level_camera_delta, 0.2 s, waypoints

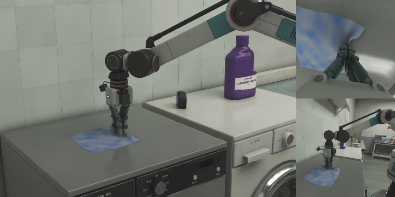R -109 533 1479, -1 100 -1, 83 1 55, 2. Camera 552, 0 27 96, 100 1 0

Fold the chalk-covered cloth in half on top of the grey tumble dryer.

R501505499500500500503
